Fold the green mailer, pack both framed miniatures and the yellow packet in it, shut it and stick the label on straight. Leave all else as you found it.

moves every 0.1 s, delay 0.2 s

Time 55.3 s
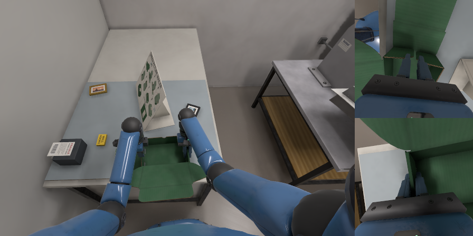C553 R512707342504588453400500492015e535642295 L453698343500600496491504600021e445649268

R501518498
R500517498
R500517498
hold
hold
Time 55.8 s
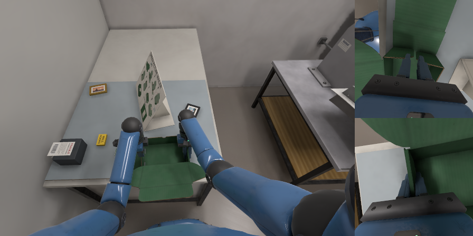C553 R512709342504588453400500491014e534640298 L453698344500600497491503600021e445649268

hold
hold
hold
R500516497
R500518497 L500514501
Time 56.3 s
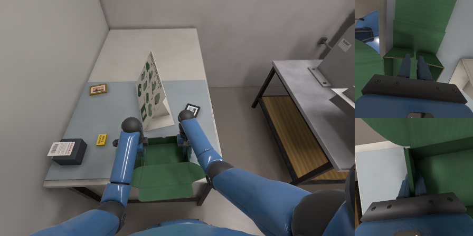C553 R512710342504589454400500491013e534641297 L453698344500600497491503600021e445649268

R500518496
hold
R500517496
hold
hold
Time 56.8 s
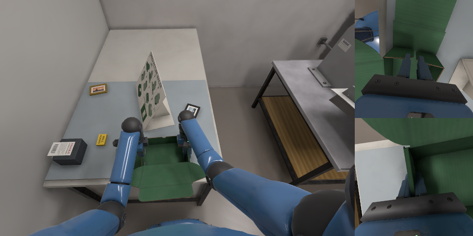C553 R512710343504589455400500491013e534641297 L453698344500600497491503600020e445649268

R500519496
R500521496
hold
hold
hold
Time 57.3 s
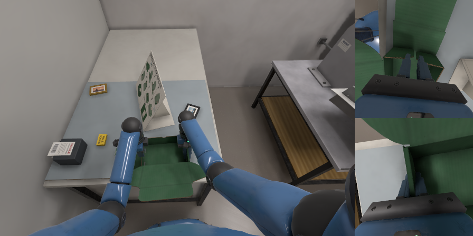C553 R512711343504590457400500491014e534641297 L453698344500600497491503600020e445649269

R500508495492501499510
R500497495493501499504
R500491495496501500500
R500489496499500500500
R500492498499500500500
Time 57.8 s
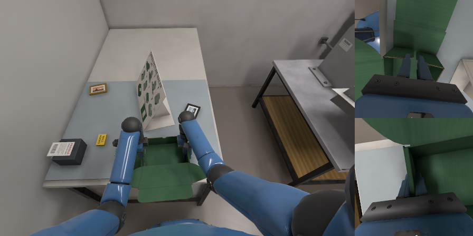C553 R512709341504590457400500491014e535642292 L453698342500600495491505599020e445649267

L500514501500500500500
hold
R500502503498500500490
R500502503499500500500
hold
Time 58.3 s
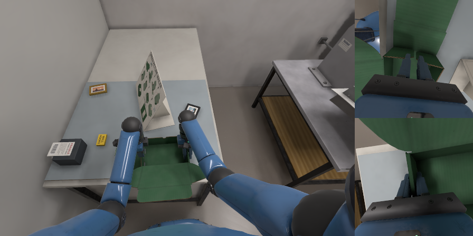C553 R512707340504590457400500491014e536644291 L453698343500600495491505600020e445649268

hold
R500502503499500500494
R500504503498500500500
R500506503496499500500
R500508503494499500500
R500511503493499500500
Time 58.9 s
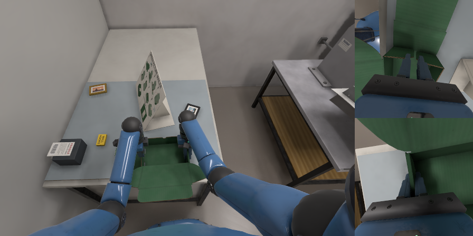C553 R512707340504590456400500492013e535643292 L453698343500600496491504600020e445649268

R500514503
R500517504
R500519504
R500519503
R500518503
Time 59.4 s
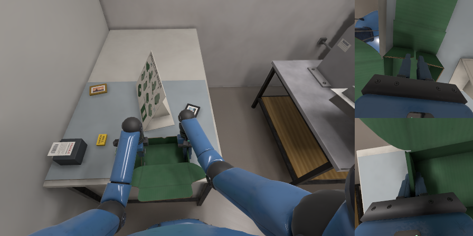C553 R512709341504587451400500493014e534641297 L453698344500600497491503600020e445649269

hold
hold
hold
hold
hold
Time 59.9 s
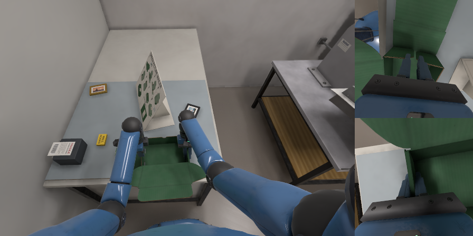C553 R512709342504588453400500492013e534641297 L453698344500600497491503600020e445649269

R500517502 L499515501498500500495
R500518502
R500518502
hold
L499515503
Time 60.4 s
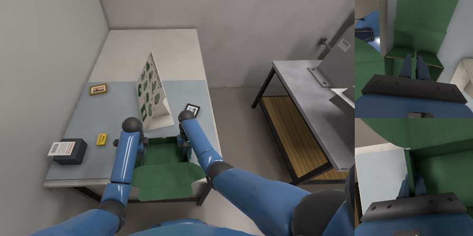C553 R512710342504589454400500492013e534641298 L453699344500600496491504600015e445649270

hold
R500517501
hold
hold
R500518501
hold
hold
R500518501
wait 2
R500518501495500499508 L499514504501500500503
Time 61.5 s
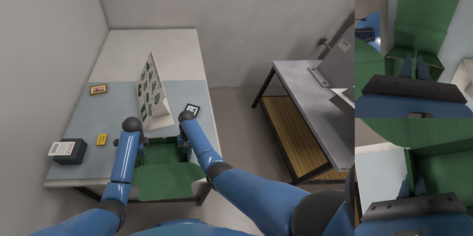C553 R512710342503589454400500492013e535641297 L453699344500600495491505600015e445649270

L499514504502500500500
L499514504502500500500
hold
R500518500
R500517499492499499500
hold
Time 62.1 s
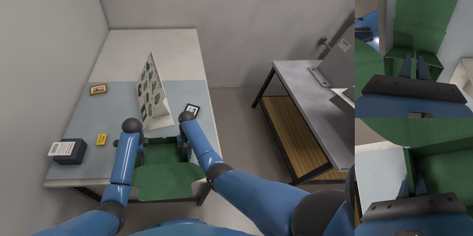C553 R512711342503590457400500492014e535642296 L453698344500600498491502600018e445650268

hold
R500517499
R500519498
R500520498
R500521498
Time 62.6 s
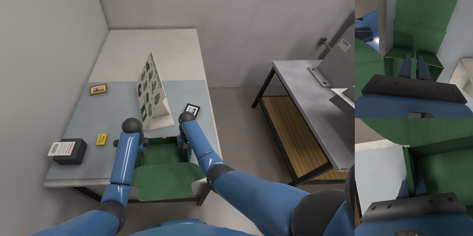C553 R512711343503591458400500492014e535642295 L453699344500600498491502600018e445650269

R499503506499500500500 L499504507499500500500
hold
hold
hold
hold
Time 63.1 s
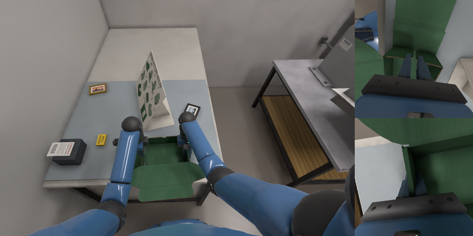C553 R512711342503592461400500492014e536643291 L453698343500600496491504600018e445649267

R499501497494501499510 L500507500
R499498495492501499505 L500509500500500500507
R499495494492501500500 L500510501501500500500
R499494494 L499511501502500500500
R500496496496500499500
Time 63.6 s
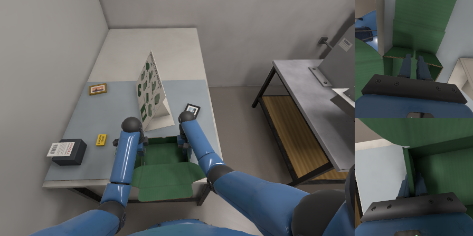C553 R512710341503590457400500492014e535642292 L453698343500600497491503600018e445649266

L499511500
hold
hold
hold
hold
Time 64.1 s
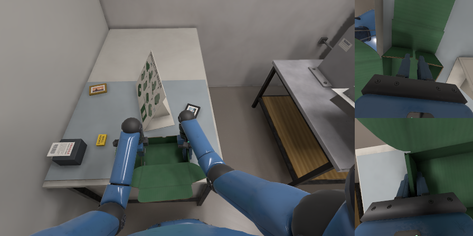C553 R512708340504588453400500493019e535642293 L454698344500600500491500600022e445650266

hold
R499501501
R499501500
hold
hold
hold
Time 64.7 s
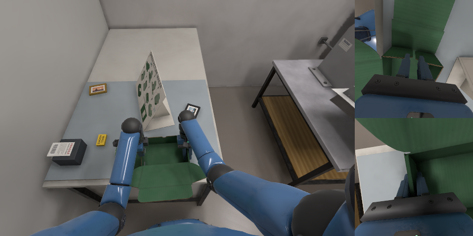C553 R512708339504588453400500493019e535642293 L453698344500600500491500600022e445650266

R500501502500500500490 L499511500499500500508
R500502502499500500500
R499504501497501500500
R498506500496501500500
R498510500495500499500
R498513500495500499500
R498516501495500500500 L500511500
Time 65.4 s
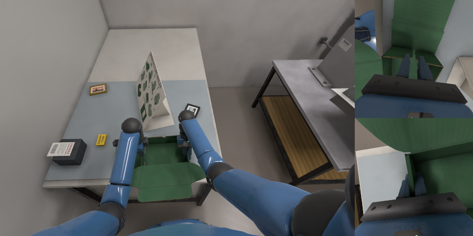C553 R512709340503587451400500493013e535641295 L453698345500600500491500600023e445650267

R498518501
R498519501 L500513500
R498520500495501500504
R499520499
R499520499
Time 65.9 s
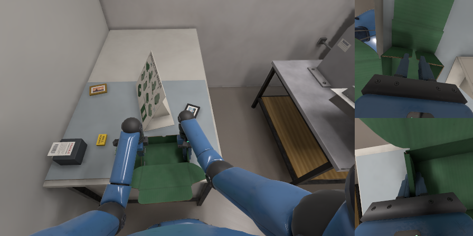C553 R512710341504588452400501493014e534641298 L453698346500600501491499600028e445650268

hold
R499503506499500500500 L499504506499500500500
R499503506
hold
hold
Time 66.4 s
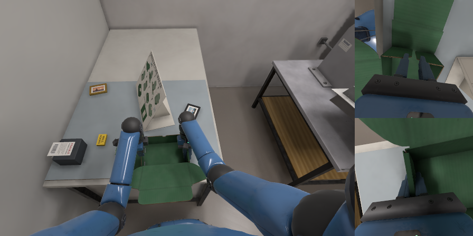C553 R512710341504590456400501492014e535642293 L453697345500600501491499600028e445649266

hold
L500504500
R500504498493501499500 L500501500
R499506498489501499500 L498497500500498500531
L488491499500488499500
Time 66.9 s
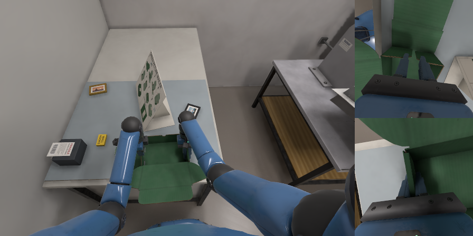C553 R512711341504590456400501492014e535642293 L453697345500600501491499600029e445649266

L476488500501478498500
L468494501501473498500
L464502500501471498500
L462505500501470499500
L462506500501469499500
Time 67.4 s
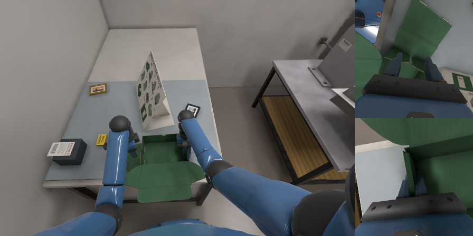C553 R512710342504589454400501493014e534640296 L443693344502600503459498591060e443650265

L462508500501469499500
L462511500501470499500
L464514499501470498500
L466518499501470498500
L467521499501469499500
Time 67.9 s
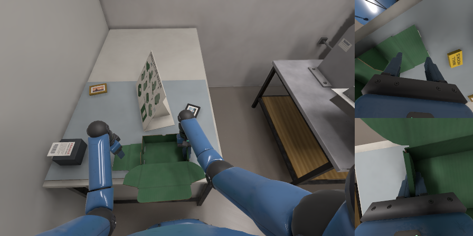C553 R511710342503589454400501494014e534640296 L422696343502600507415498553060e438651263

L468523499501470499500
L471523499501473499500
L476519500501477500500
L486512502501486500500
hold
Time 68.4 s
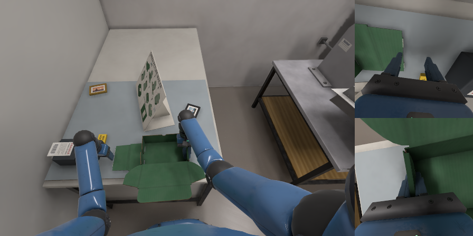C553 R512710342503589454400501494014e534640296 L405707341501599510400501501060e434651262

hold
hold
hold
hold
L500507506499501500500
L500512510
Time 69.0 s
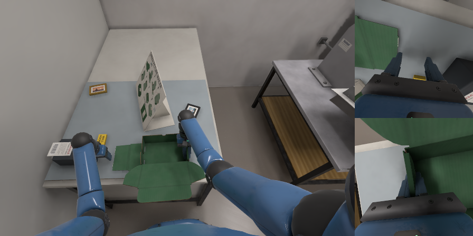C553 R511710342503589454400501494014e534640296 L402709341500599511400501493060e433651262

L500514509499501501500
L500513505
L500510502
L501506502
L505505503
